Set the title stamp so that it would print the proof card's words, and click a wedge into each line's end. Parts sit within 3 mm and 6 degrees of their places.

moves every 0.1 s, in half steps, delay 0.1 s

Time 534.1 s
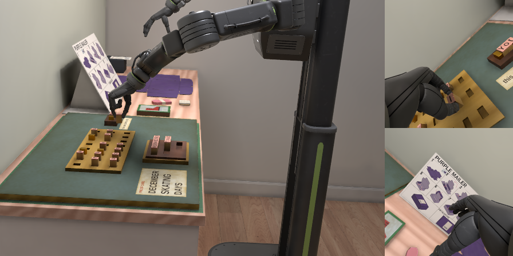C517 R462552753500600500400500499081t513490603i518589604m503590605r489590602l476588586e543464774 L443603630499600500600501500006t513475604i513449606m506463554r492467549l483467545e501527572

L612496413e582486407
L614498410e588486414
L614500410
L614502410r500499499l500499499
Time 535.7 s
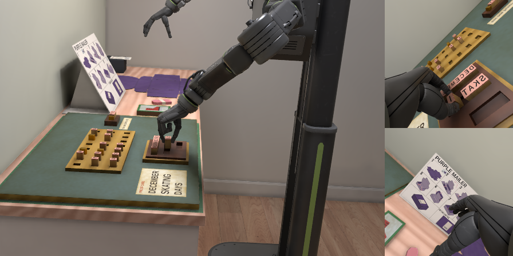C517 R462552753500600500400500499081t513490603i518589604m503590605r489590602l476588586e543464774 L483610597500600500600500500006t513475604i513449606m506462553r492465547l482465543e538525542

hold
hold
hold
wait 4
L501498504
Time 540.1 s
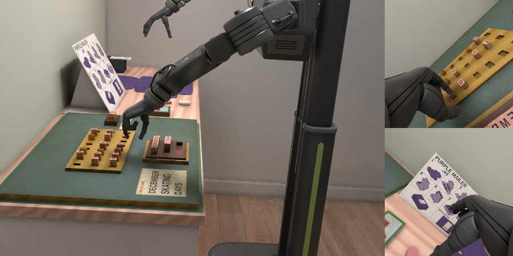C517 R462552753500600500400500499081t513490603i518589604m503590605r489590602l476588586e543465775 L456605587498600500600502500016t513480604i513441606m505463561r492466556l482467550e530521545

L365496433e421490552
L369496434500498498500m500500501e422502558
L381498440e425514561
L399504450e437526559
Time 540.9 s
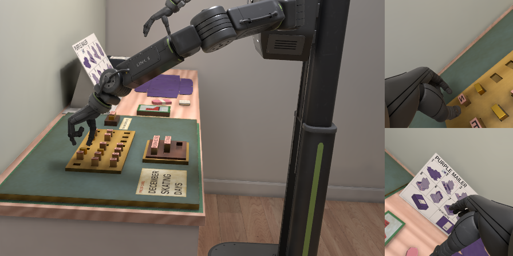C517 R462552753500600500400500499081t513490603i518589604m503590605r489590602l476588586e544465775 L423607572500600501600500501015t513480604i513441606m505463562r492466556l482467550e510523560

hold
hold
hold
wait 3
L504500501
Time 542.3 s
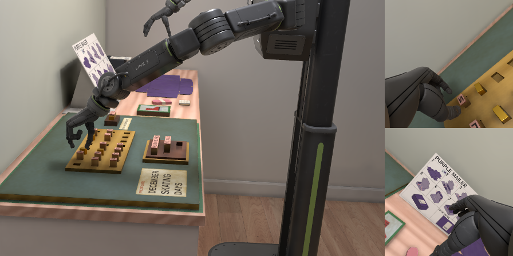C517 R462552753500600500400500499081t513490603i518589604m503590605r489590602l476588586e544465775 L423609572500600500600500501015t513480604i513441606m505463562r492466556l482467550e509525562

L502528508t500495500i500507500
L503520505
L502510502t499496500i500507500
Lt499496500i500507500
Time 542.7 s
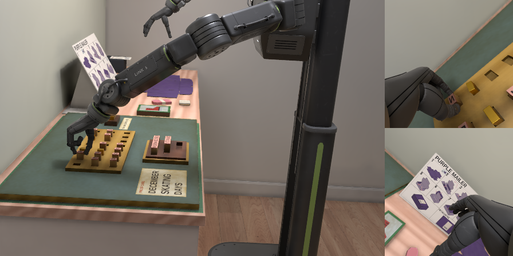C517 R462552753500600500400500499081t513490603i518589604m503590605r489590602l476588586e544465775 L422614574500600500600500501009t513476605i513446606m505463563r492466556l482467550e507529564

Lt500498499i501505498
Lt501493498i502509497m500500498r500500498l500500499
L504498501t501489496i502512495m500500497l500500498
L504492501t501488496r500500497
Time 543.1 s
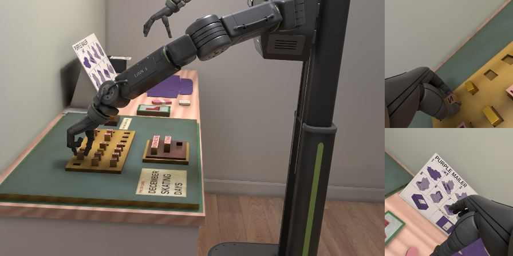C517 R462552753500600500400500499081t513490603i518589604m503590605r489590602l476588586e544465775 L422615574500600500600500501007t513476604i513449606m505463562r492466556l482467550e507529564

L504480501i502512496m500500497l501500498
L504464501t501489497i502512496r500500498l501500498
L509444502m500500497r500500498
L518432506r500500498l500500498e520456469
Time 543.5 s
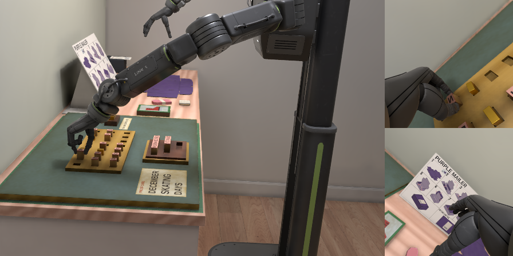C517 R462552753500600500400500499081t513490603i518589604m503590605r489590602l476588586e544465775 L422613574500600500600500501006t513475604i513449606m505463559r492466553l483467547e508528563

L542438514e532452458
L569452524m500500498r500500498l500500498
L599470534
L619480542m500500498r500500498l500500498
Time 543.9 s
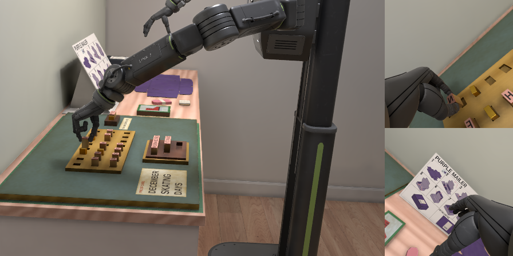C517 R462552753500600500400500499081t513490603i518589604m503590605r489590602l476588586e544465775 L427604575499600500600501501006t513475604i513449606m505463556r492466550l482467545e512521557

L632488545
L637494548m500500498r499499499l500499499
L638496550
L640498550e572502464
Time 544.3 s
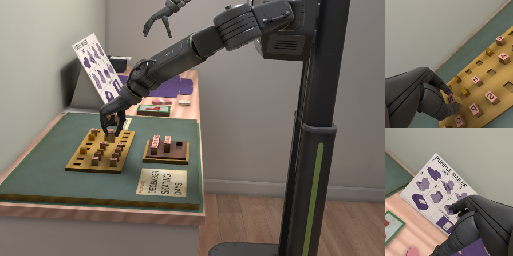C517 R462552753500600500400500499081t513490603i518589604m503590605r489590602l476588586e544465775 L446602582499600500600501501006t513475604i513449606m505463554r492466548l482467544e525520547

L640498550m500499499r500499499l500499499
L639500548
L628504544502502498500
L611506540
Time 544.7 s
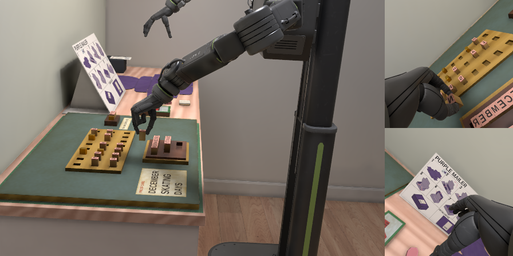C517 R462552753500600500400500499081t513490603i518589604m503590605r489590602l476588586e543465775 L467601589499600500600501501007t513475604i513449606m505462553r492465547l482465543e537521542

L582512529
L556516521
L531528510
L515538505
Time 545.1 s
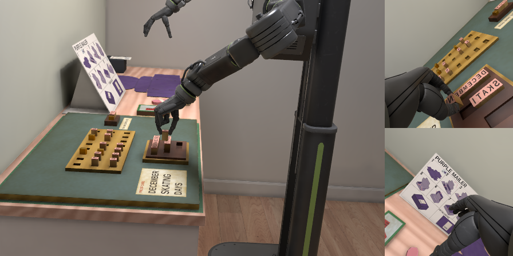C517 R463552753500600500400500499081t513490603i518589604m503590605r489590602l476588586e543465775 L481603594499600500600501500007t513475604i513449606m505462553r492465547l482465543e543522540

L506540501
L504534501
L502522502
hold
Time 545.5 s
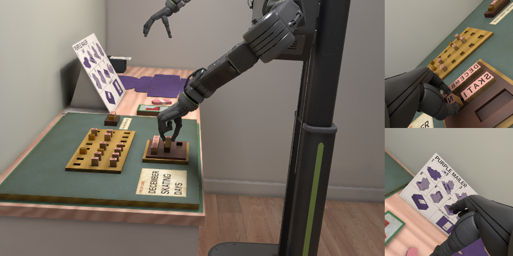C517 R462552753500600500400500499081t513490603i518589604m503590605r489590602l476588586e543465775 L483609595500600500600500500007t513475604i513449606m505462553r492465547l482465543e541524541

hold
hold
L502500500
hold
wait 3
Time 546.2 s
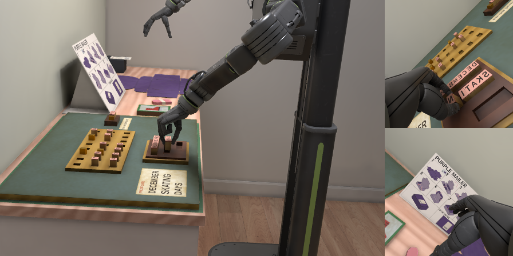C517 R462552753500600500400500499081t513490603i518589604m503590605r489590602l476588586e543465775 L483610595500600500600500500007t513475604i513449606m505462553r492465547l482465543e540525541

L500498500
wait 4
L500500502
L499502504500498502500
L497506507
L497510505
L497512505e483502506
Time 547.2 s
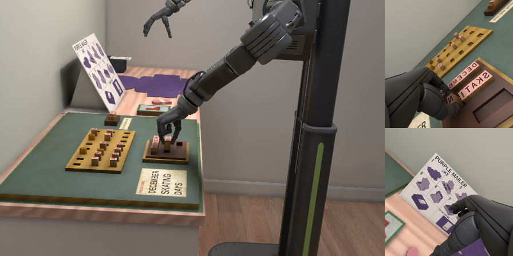C517 R462552753500600500400500499081t513490603i518589604m503590605r489590602l476588586e543465775 L482610595500600501600500501007t513475604i513449606m505462553r492465547l482465543e540525541

L498512502
L501512504t502489497r500499499
L501514504
L503512503
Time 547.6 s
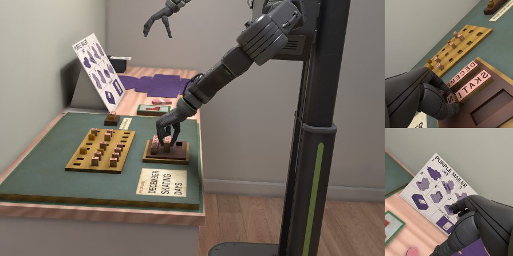C517 R462552753500600500400500499081t513490603i518589604m503590605r489590602l476588586e543465775 L482613596499600501600501501007t513475604i513449606m505462553r492465547l482465543e538526542

L502508502500500498500
L502504502
hold
hold
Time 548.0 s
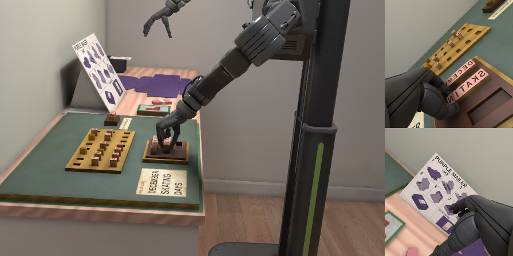C517 R462552753500600500400500499081t513490603i518589604m503590605r489590602l476588586e543465775 L482614596500600500600500501007t514475604i513449606m505462553r492464547l482465542e537527543

hold
L502500502t501494499i501506498
Lt500499500i500501500
Lt500501500i500499500
L502500502t500502500i500499500
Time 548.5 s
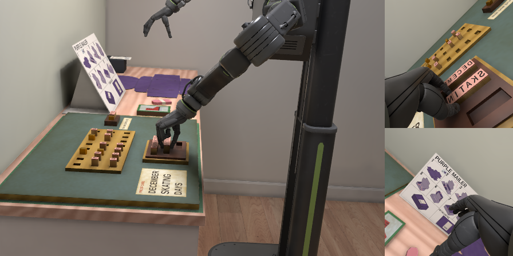C517 R462552753500600500400500499081t513490603i518589604m503590605r489590602l476588586e543465775 L482614597500600500600500501008t513476604i513448606m505462553r492464547l482465542e536527543

Lt500502500i500498500
L504500501t500502500
L504498501
L504494499t500499500i500497500m500500503r500501501l500501501
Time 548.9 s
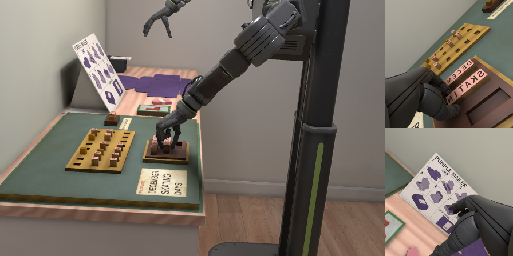C517 R462552753500600500400500499081t513490603i518589604m503590605r489590602l476588586e543465775 L482614597500600500600500501012t513478604i513446606m505462553r492464547l482465542e536527543

L502486500m500501505r500502505l500502504
L502476500t499500500i500497499m500501503l500501504
L497466497t500503500i500497499m500502504
L492458490t500503500m500501504r500500502l501500504
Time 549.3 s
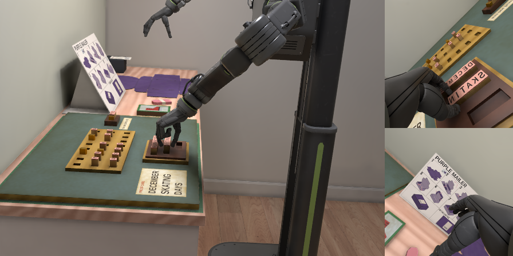C517 R462552753500600500400500499081t513490603i518589604m503590605r489590602l476588586e543465775 L482612597500600500600500501012t513478604i513443605m505463557r492466551l482467546e537526542

L475460471500498502500t500502500r500500502
L457466452500496502500m500499503l501501502
L436476430500494500500m500500502r500500502l500500501
L420484415500492500500m500500502l500500501
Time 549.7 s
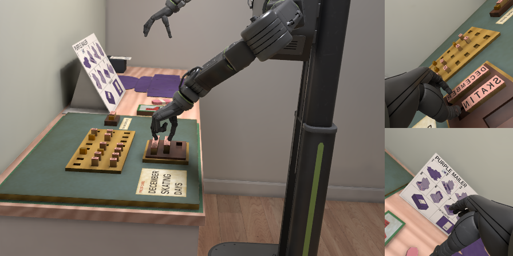C517 R462552753500600500400500499081t513490603i518589604m503590605r489590602l476588586e543465775 L478607592500600501600500502015t513480604i513441605m505463561r492466553l482467549e540523541

L412490404500492500500r500500502
L407494401500492502500e475486507
L407496401500492502500
L410496403498492502500
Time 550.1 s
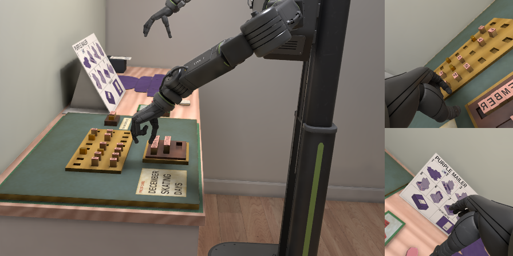C517 R462552753500600500400500499081t513490603i518589604m503590605r489590602l476588586e543465775 L464606578500600501600500506015t513480604i513441605m505464562r492466555l482467550e539521541

L417498409498492502500
L428502421498492502500
L447510442
L465514462
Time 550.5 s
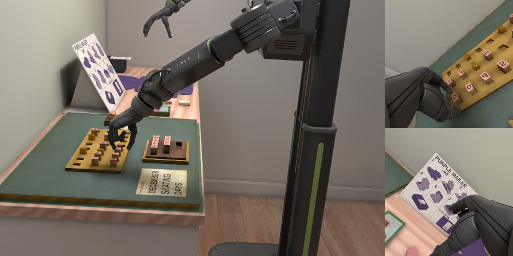C517 R462552753500600500400500499081t513490603i518589604m503590605r489590602l476588586e543465775 L451606564500600501600500510015t513480604i513441605m505464562r492466555l482467550e533520543

L483514479498498500500
hold
hold
hold
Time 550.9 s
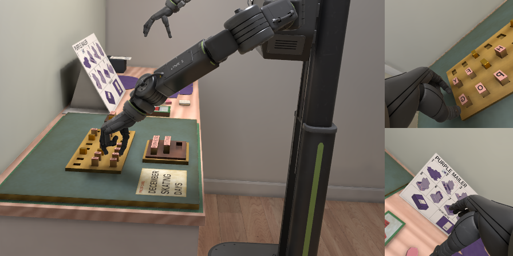C517 R462552753500600500400500499081t513490603i518589604m503590605r489590602l476588586e543465775 L448608561500600500599500511015t513480604i513441605m505464562r492466555l482467550e530520545

hold
L500512510
L498524519
L498534521
L499536516t500498500i500501500
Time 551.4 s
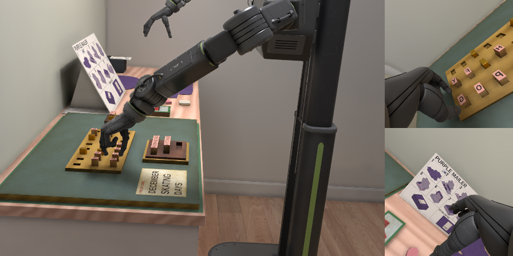C517 R462552753500600500400500499081t513490603i518589604m503590605r489590602l476588586e543465775 L448609561500600500599500511015t513480604i513441605m505464562r492466555l482467550e529521545

L502530510t500495500i500503500
L501520506
L502510502t500496500i500503500
Lt500496500i500503500
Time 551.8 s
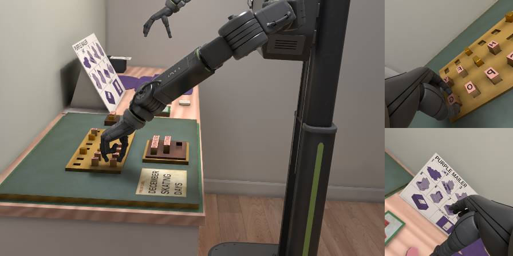C517 R462552753500600500400500499081t513490603i518589604m503590605r489590602l476588586e543465775 L447615564500600500599500511010t513476604i513443605m505464562r492466555l482467550e527524547

Li500503500
Lt500496500i500503500
L502496500t500499500i500501500
L502492500t500495498i500505499m500500499r500500499l500500499
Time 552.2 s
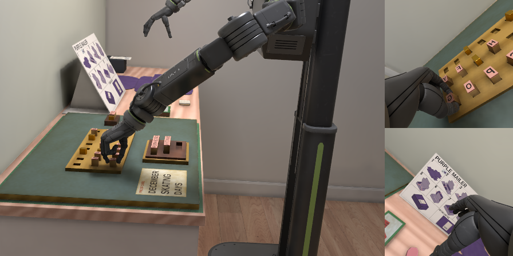C517 R462552753500600500400500499081t513490603i518589604m503590605r489590602l476588586e543465775 L447615564500600500599500511007t513474605i513445605m505464562r492466555l482467550e527525547

L502480500t500490496i501509497m500500497r500500497l500500498
L502464502t501489496i502511496
L505446503t501489497m500500497r500500498l501500498
L512432510m500500497r500500498l501500498e523464483
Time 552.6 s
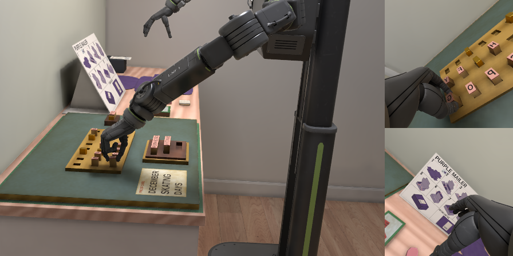C517 R462552753500600500400500499081t513490603i518589604m503590605r489590602l476588586e543465775 L447613563500600500599500511005t513472604i513446605m505464560r492466553l482467549e528524546

L529438522500502500500i501510497r500500498
L549452537500504500500m500500497r500500498l500500498
L571470554500506500500
L586482566502508500500m500500497r500500498l500500498
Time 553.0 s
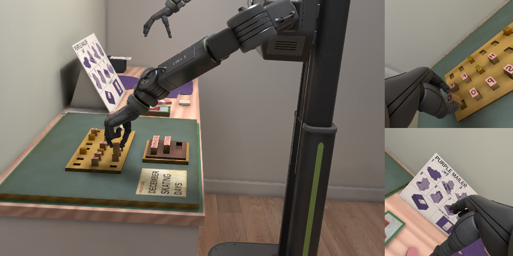C517 R462552753500600500400500499081t513490603i518589604m503590605r489590602l476588586e544465774 L450604566499600500599501510005t513472604i513447605m506464557r492466551l483467546e532519543

L594490574502510500500
L596494578502510500500
L598498577500510500500m500499499r500499499l500499499
L598500577500508500500
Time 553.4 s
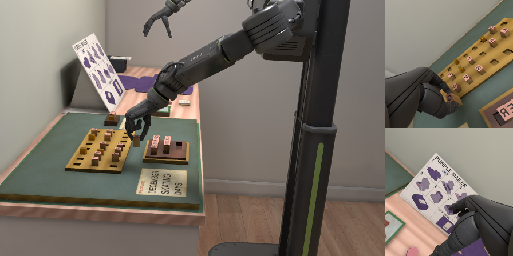C517 R462552753500600500400500499081t513490603i518589604m503590605r489590602l476588586e544465774 L464602576499600500600501506005t513472604i513446605m506464554r492467549l482467545e541519540

L591502571500508500500e520502496
L578504561m500499499r499499499l500499499
L557510545502506500500
L537516529
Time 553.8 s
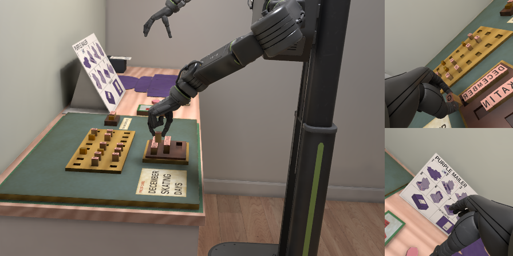C517 R462552753500600500400500499081t513490603i518589604m503590605r489590602l476588586e543465774 L478602587499600500600501502005t513472604i513446605m506462553r492465548l482466544e545520539

L522530516
L512538508r500499499
L507540503
L502534502
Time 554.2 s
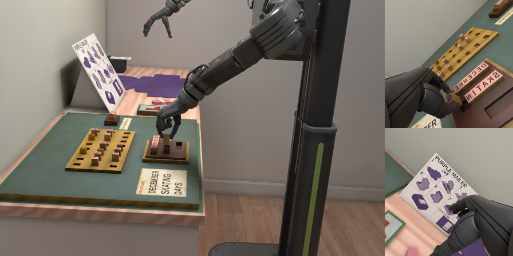C517 R462552753500600500400500499081t513490603i518589604m503590605r489590602l476588586e543465775 L482606591499600501600501500005t513472604i513446605m506462552r491465547l482465543e544521539

hold
hold
hold
L502500500
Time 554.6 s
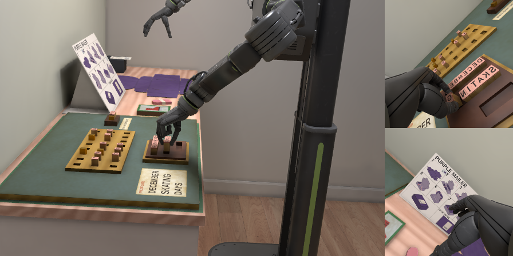C517 R462552753500600500400500499081t513490603i518589604m503590605r489590602l476588586e543465775 L483610591499600501600501500005t513472604i513446605m506462552r491464547l482465543e542523540

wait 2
L500500502498498500500
L501502506496494501500
L500506510496492501500
L500508510
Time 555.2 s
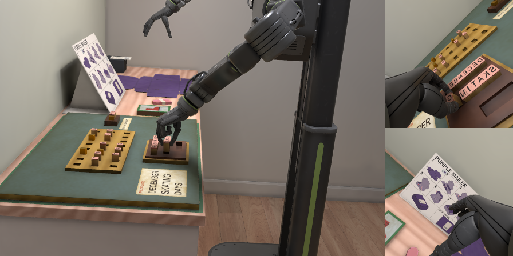C517 R462552753500600500400500499081t513490603i518589604m503590605r489590602l476588586e543465775 L483610591499600500600501501005t513472604i513446605m506462552r491464547l482465543e542523540

L500512508
L501514504500498502500
L503514503
L505514503499500504500
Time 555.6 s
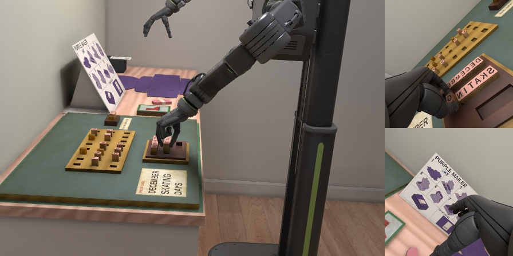C517 R462552753500600500400500499081t513490603i518589604m503590605r489590602l476588586e543465775 L482612593499600499600501504005t513472604i513446605m506462552r491464547l482465543e539525541

L505512503499500504500
L503508503
hold
hold
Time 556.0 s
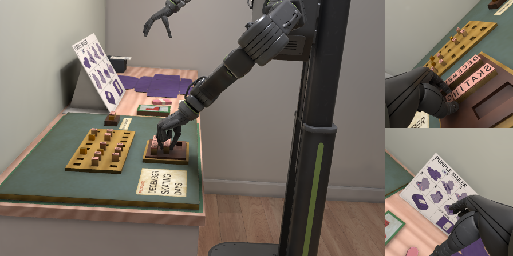C517 R462552753500600500400500499081t513490603i518589604m503590605r489590602l476588586e543465775 L482614593497600499600503504005t513472604i513446605m506462552r491464547l482465543e538526542

hold
L502500502t502490497i501509498
Lt501496499i500504499
Lt500501500i500500499
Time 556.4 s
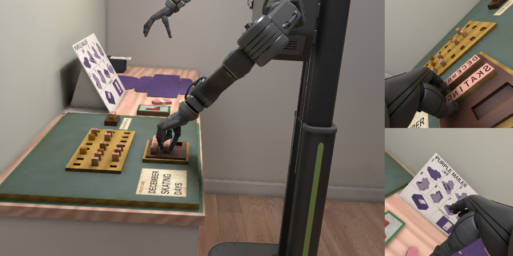C517 R462552753500600500400500499081t513490603i518589604m503590605r489590602l476588586e543465775 L482614593497600498600503504006t513472604i513446605m506462552r491464547l482465543e538526542

Li501499500
L500500500t500501500
hold
L500498500
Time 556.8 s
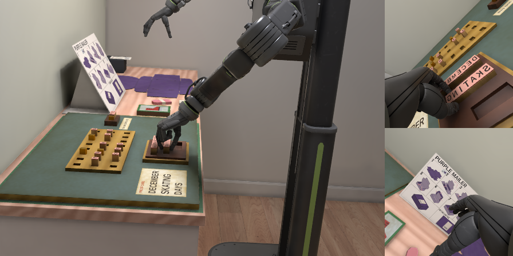C517 R462552753500600500400500499081t513490603i518589604m503590605r489590602l476588586e543465775 L482614593497600498600503504008t513474604i514445605m506462552r491464547l482465543e538527542

L500496500i499500500
L500486500
L500476500t500502500i499498500
L497466503i500497500
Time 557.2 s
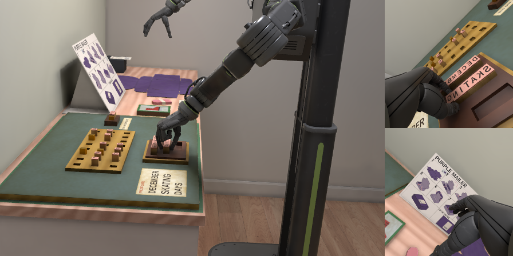C517 R462552753500600500400500499081t513490603i518589604m503590605r489590602l476588586e543465775 L482614593497600498600503504009t513474604i513445605m506462552r491464547l482465543e538526542

L488458509t500503500
L463460520t500504500i500499500m500501504r500502502l500501503
L437466532502502500500m500502506r500502505e447488520
L406476547m500501507r500501504l500502505e416494536
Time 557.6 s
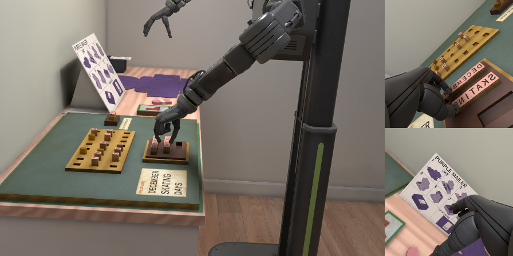C517 R463552753500600500400500499081t513490603i518589604m503590605r489590602l476588586e543465775 L480608594497600498600503504013t513478604i513442605m506462553r491465547l482465544e539525541

L385482557502502498500i500499500m500500505
L373488566t500501500m500500504r500500502l500500502
L368492569502504498500l501500501
L366494572r500500502l501500501e395504582
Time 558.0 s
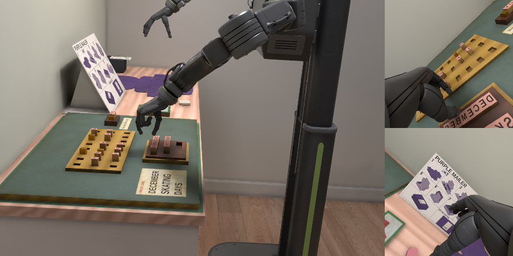C517 R462552753500600500400500499081t513490603i518589604m503590605r489590602l476588586e543465775 L464606602498600499600502503015t512480604i513441605m506463561r492466552l481467548e525524548

L366494570r500500502e397500592
L366496570500504500500l500500501
L367496567r500500502
L378500563500504500500
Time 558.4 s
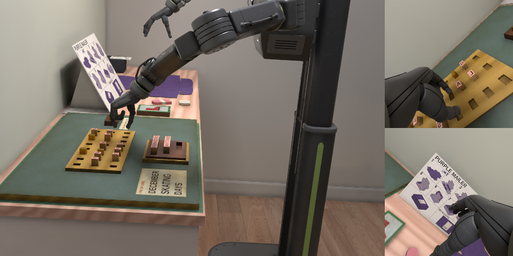C517 R462552753500600500400500499081t513490603i518589604m503590605r489590602l476588586e543465775 L443605613499600500600501501015t512480604i513441605m506464562r492466554l482467549e509524561

L395502555
L425510541
L452516525
L476514511
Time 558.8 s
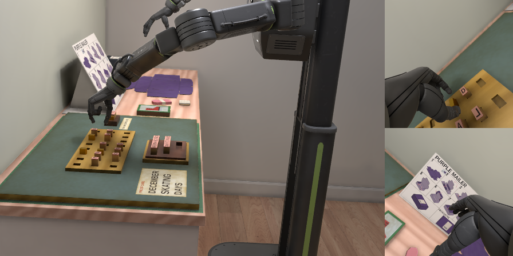C517 R462552753500600500400500499081t513490603i518589604m503590605r489590602l476588586e544465775 L426606622500600500600500499015t512480604i513441605m506464562r492466555l482467550e498526576

hold
hold
hold
hold
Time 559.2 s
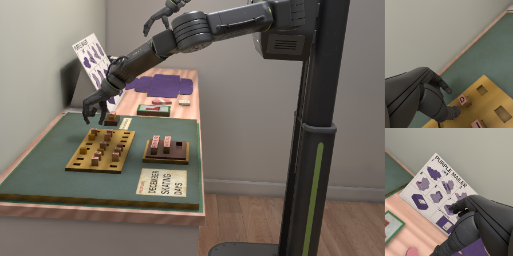C517 R462552753500600500400500499081t513490603i518589604m503590605r489590602l476588586e544465775 L422608624500600500600500499015t512480604i513441605m506464562r492466555l482467550e497528580

L501514506
L499526515502498500500e491514526
L499536516
L501536512t500498500i500501500
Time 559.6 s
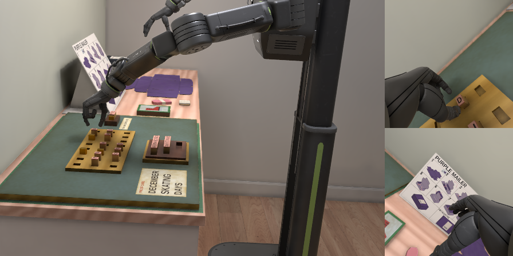C517 R462552753500600500400500499081t513490603i518589604m503590605r489590602l476588586e544465775 L422610625500600500600500500015t512480604i513441605m506464562r492466555l482467550e496529581

L501530506t500495500i500504500
L502522502
Lt500496500i500504500
Lt500496500i500504500
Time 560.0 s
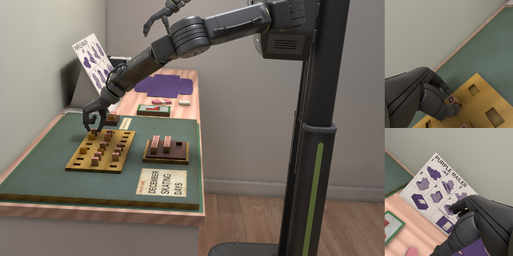C517 R462552753500600500400500499081t513490603i518589604m503590605r489590602l476588586e543465775 L422615627500600501600500500009t513476604i513444605m506464562r492466555l482467550e496532584

Lt500496500i500504500
Lt500501500i500502500
L504496499t500497499i500503499
L504492499t501491497i501507497m500500498r500500498l501500498
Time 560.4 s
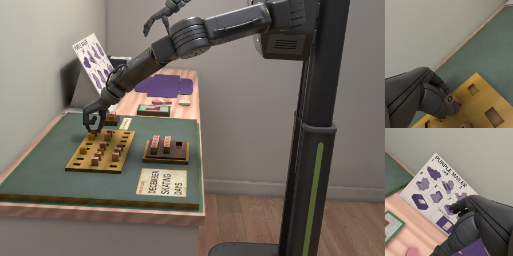C517 R462552753500600500400500499081t513490603i518589604m503590605r489590602l476588586e543465775 L422615627500600501600500500007t512475605i513446605m506464562r492466555l482467550e496532584

L504480499t502487496i502510497m500500497
L503464497500502500500r500500497
L505446497500506498500t501489497m500500497l501500498
L512434497499516494500t501490497i501510497r500500498
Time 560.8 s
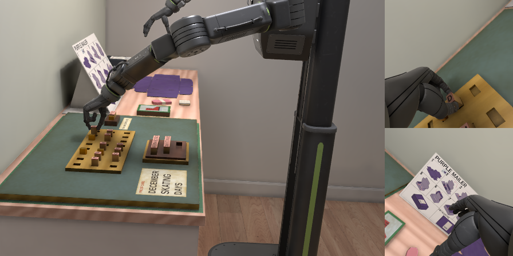C517 R462552753500600500400500499081t513490603i518589604m503590605r489590602l476588586e543465775 L422612626500600500600500500005t513473604i514447605m506464559r492466553l482467548e496531583

L529438494497538486500m500500497r500500498l500500498e505444466
L549452490495564477500r500500498l500500498e509442463
L570468485489592468500
L585480484486612462500m500500498r500500498l500500498
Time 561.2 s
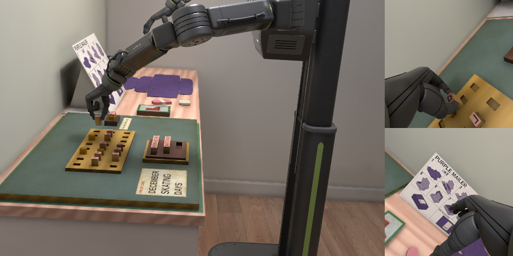C517 R462552753500600500400500499081t513490603i518589604m503590605r489590602l476588586e544465775 L427603626507600497597492479005t513473604i513447605m506464556r492466551l482467545e497524578

L595488486480626465500
L601494486479634470500
L606496488479638478500m500499498r500499499l500499499e514502479
L610498487480638484500e514500479
